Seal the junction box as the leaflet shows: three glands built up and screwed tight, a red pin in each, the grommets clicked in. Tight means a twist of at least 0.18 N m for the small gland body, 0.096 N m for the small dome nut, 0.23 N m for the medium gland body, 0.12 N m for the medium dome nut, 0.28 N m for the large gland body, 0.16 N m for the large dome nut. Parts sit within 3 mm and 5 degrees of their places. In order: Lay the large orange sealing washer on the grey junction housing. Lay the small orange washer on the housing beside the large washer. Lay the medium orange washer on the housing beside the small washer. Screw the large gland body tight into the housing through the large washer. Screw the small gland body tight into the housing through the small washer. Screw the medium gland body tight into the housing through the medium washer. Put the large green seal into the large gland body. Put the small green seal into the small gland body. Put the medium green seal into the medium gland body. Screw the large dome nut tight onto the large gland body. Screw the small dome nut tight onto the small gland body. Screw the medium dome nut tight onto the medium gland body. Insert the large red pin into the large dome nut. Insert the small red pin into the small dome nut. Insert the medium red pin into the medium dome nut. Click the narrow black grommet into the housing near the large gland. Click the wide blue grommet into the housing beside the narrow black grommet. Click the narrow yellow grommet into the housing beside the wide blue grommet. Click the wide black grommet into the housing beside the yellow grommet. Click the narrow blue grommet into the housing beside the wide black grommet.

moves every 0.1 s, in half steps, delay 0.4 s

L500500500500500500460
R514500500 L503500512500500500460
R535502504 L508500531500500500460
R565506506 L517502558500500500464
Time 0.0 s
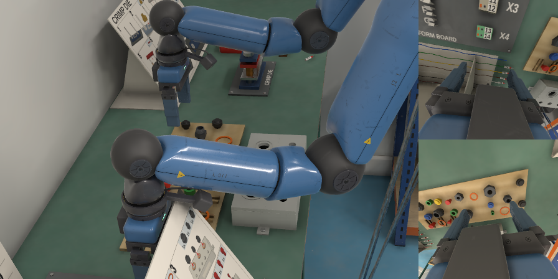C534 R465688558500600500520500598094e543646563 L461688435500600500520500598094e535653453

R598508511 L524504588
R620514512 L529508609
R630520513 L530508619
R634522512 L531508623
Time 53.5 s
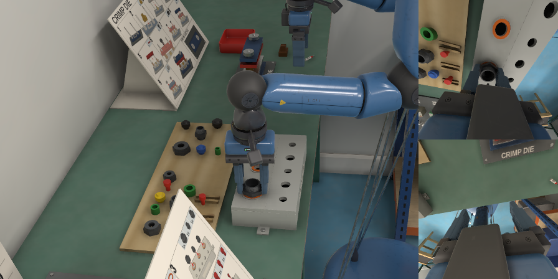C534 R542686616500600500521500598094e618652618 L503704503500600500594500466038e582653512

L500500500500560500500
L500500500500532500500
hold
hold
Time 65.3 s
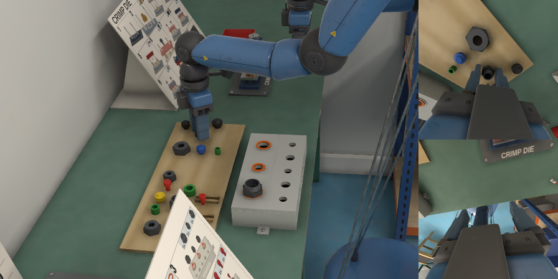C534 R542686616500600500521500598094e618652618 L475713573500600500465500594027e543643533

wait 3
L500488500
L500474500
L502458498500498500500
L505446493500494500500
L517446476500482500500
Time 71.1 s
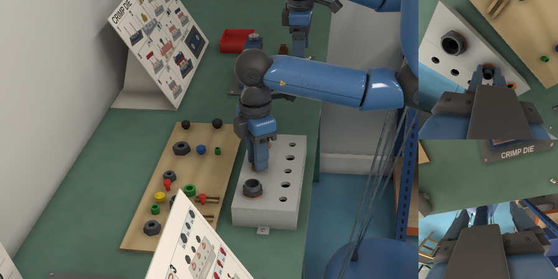C534 R542686616500600500521500598094e618652618 L507703524500600500484500599026e586653511

L500502500500608500500
L500502500500608500500
L500502500500608500500
L500502500500610500500
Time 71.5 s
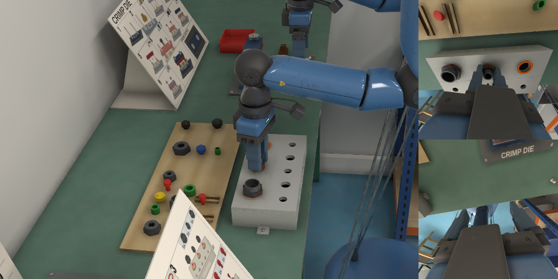C534 R542686616500600500521500598094e618652618 L507703524500600500562500578026e586653511

L500502500500610500500
L500502500500608500500
L500502500500608500500
L500502500500608500500
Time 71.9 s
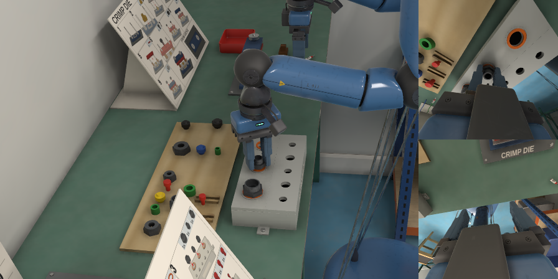C534 R542686616500600500521500598094e618652618 L508703524500600500600500507026e586653511

L500502500500608500500
L500502500500606500500
L500502500500584500500
L500502500500560500500
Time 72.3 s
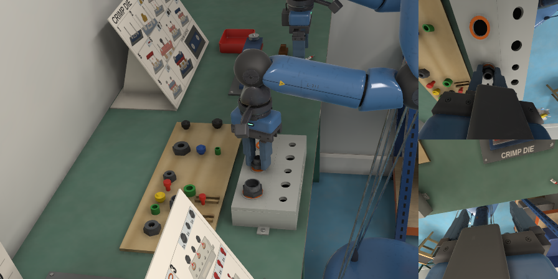C534 R542686616500600500521500598094e618652618 L508703524500600500572500431026e586653511

L500500500500532500500
L500500500500510500500
hold
hold
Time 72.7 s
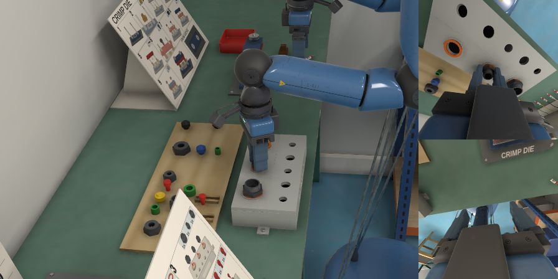C534 R542686615500600500521500598094e618652618 L508703524500600500511500401026e586653511

L500500500500500500515
L500500500500500500510
hold
L500500500500496500500
L500500500500478500500
L500500500500454500500
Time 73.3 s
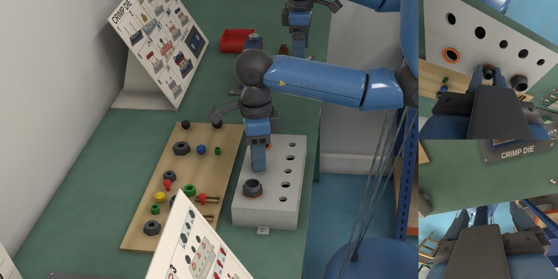C534 R542686616500600500521500598094e618652618 L508703524500600500502500400026e586653511

L500500500500424500500
L500500500500400500500
L500500500500388500500
L500498500500386500500
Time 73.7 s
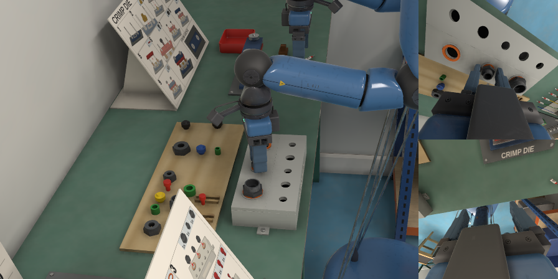C534 R542686616500600500521500598094e618652618 L508704524500600500520500402036e586653511

L500498500500386500500
L500500500500388500500
L500500500500386500500
L500500500500386500500
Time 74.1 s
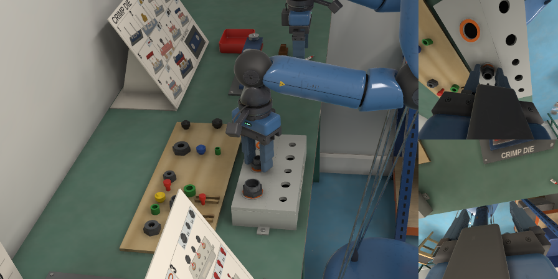C534 R542686616500600500521500598094e618652618 L508703524500600500586500449036e586653511

L500500500500386500500
L500500500500386500500
L500498500500388500500
L500498500500388500500
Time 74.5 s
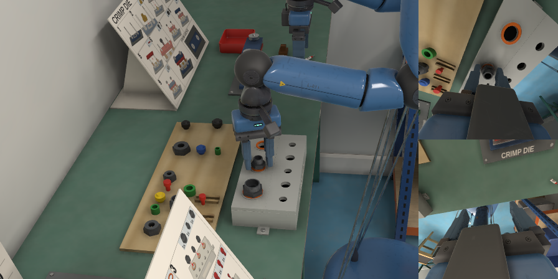C534 R542686616500600500521500598094e618652618 L508703524500600500594500533036e586653511

L500500500500386500500
L500500500500386500500
L500500500500386500500
L500500500500386500500
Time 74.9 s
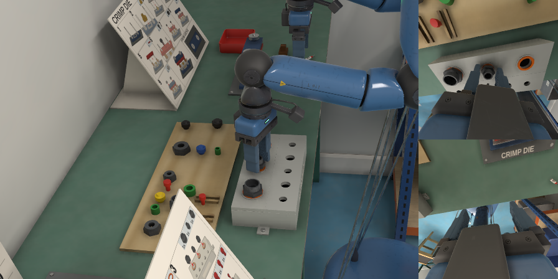C534 R542686616500600500521500598094e618652618 L507703524500600500535500594036e586653511

L500500500500386500500
L500500500500386500500
L500500500500386500500
L500498500500386500500
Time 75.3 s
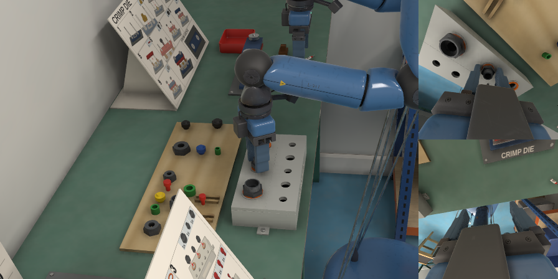C534 R542686616500600500521500598094e618652618 L507703524500600500450500587036e586653511

L500498500500386500500
L500500500500392502500
L500500500500414502500
L500500500500440500500
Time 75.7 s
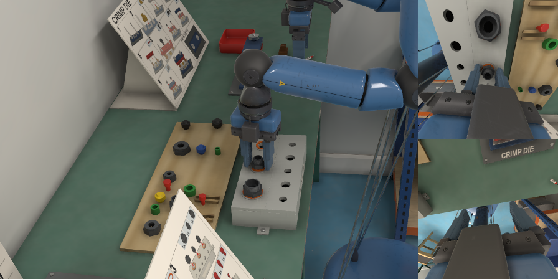C534 R542686616500600500521500598094e618652618 L507703524500600499401500516036e586653511

L500500500500468500500
hold
hold
L502498500500502500464
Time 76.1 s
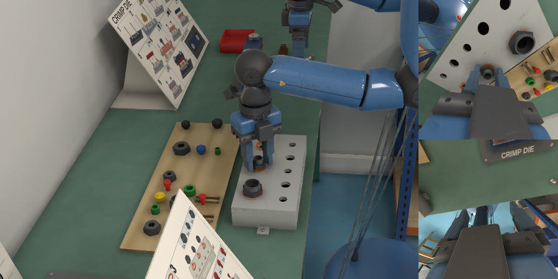C534 R542686616500600500521500598094e618652618 L507703524500600500412500452036e586653511

hold
L500500500
L500500500500504500500
L500500500500522500500
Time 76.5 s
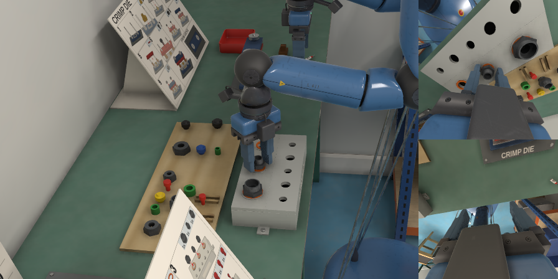C534 R542686616500600500521500598094e618652618 L508703524500600500414500449036e586653511

L500500500500546500500
L500500500500576500500
L500500500500600500500
L500500500500612500500
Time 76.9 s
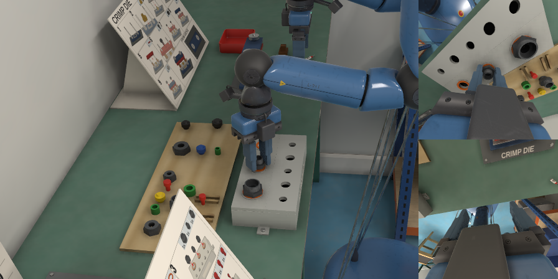C534 R542686616500600500521500598094e618652618 L508703524500600500411500455027e586653511

L500500500500614500500
L500500500500614500500
L500500500500614500500
L500500500500614500500
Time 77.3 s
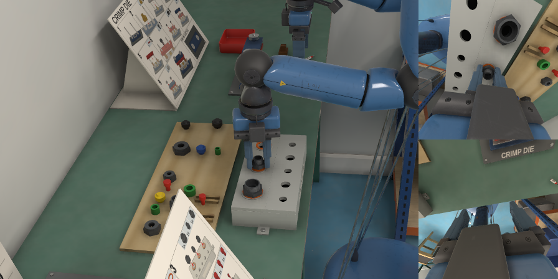C534 R542686616500600500521500598094e618652618 L508703524500600500403500524026e586653511

L500500500500614500500
L500500500500614500500
L500500500500614500500
L500500500500612500500
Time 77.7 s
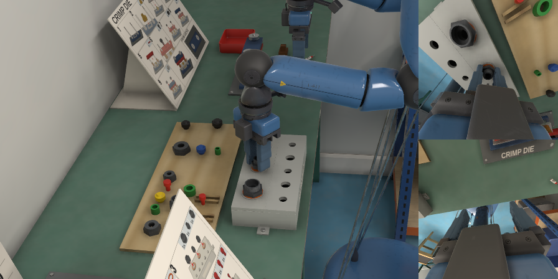C534 R542686616500600500521500598094e618652618 L507704524500600500457500590026e586653511

L500500500500614500500
L500500500500614500500
L500500500500614500500
L500500500500614500500
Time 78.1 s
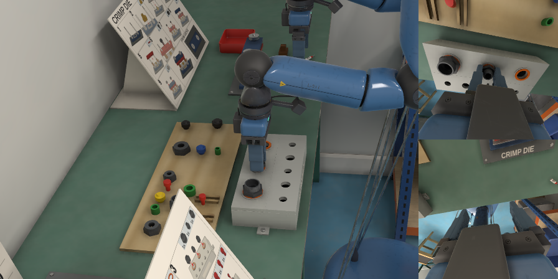C534 R542686616500600500521500598094e618652618 L507704524500600500542500591026e586653511

L500500500500614500500
L500500500500612500500
L500500500500614500500
L500500500500614500500
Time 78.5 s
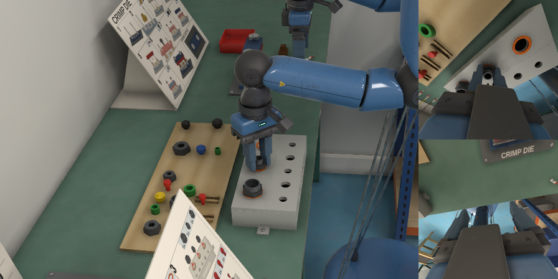C534 R542686616500600500521500598094e618652618 L508704524500600500597500525026e586653511

L500500500500614500500
L500500500500614500500
L500500500500610500500
L500500500500588500500
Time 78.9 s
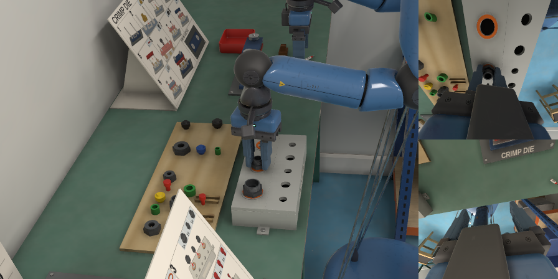C534 R542686616500600500521500598094e618652618 L508704524500600500581500442026e586653511

L500500500500560500500
L500500500500530500500
L500500500500510500500
hold
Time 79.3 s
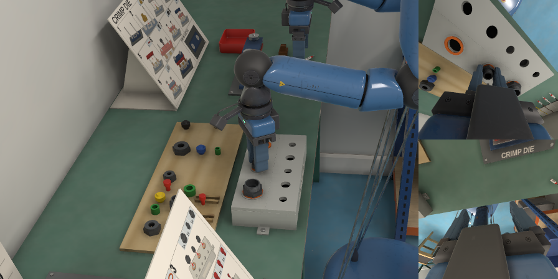C534 R542686615500600500521500598094e618652618 L508704524500600500515500401026e586653511

hold
L500500500500498500514
L500500500500498500510
hold
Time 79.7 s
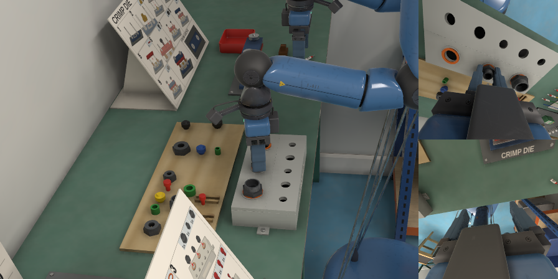C534 R542686616500600500521500598094e618652618 L508704524500600500501500400026e586653511

L500500500500496500500
L500500500500478500500
L500500500500454500500
L500500500500424500500
L500498500500400500500
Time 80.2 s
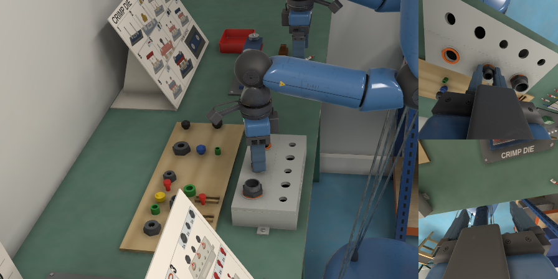C534 R542686616500600500521500598094e618652618 L508704524500600500502500400037e586653511

L500498500500388500500
L500500500500386500500
L500500500500386500500
L500500500500386500500
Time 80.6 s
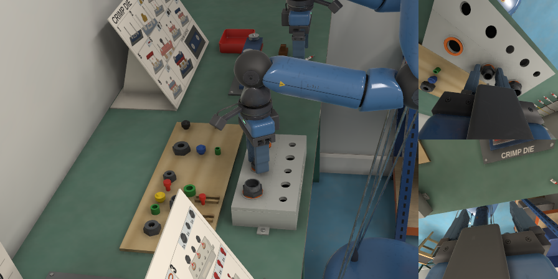C534 R542686616500600500521500598094e618652618 L508704524500600500546500411036e586653511

L500500500500386500500
L500500500500388500500
L500498500500388500500
L500498500500386500500
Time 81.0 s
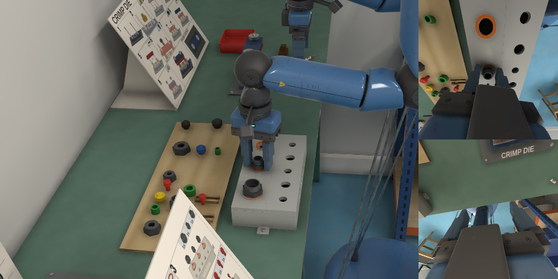C534 R542686616500600500521500598094e618652618 L507704524500600500598500479036e586653511

L500500500500386500500
L500500500500386500500
L502500500500386500500
L502500500500386500500
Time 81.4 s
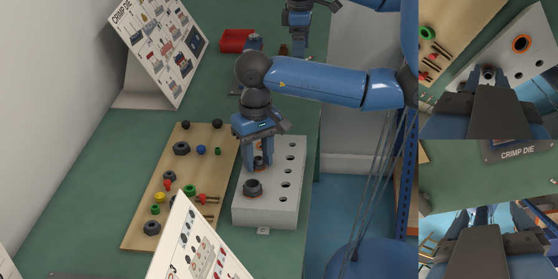C534 R542686616500600500521500598094e618652618 L507704524500600500579500562036e586653511

L500500500500388500500
L500500500500388500500
L500500500500386500500
L500498500502386500500
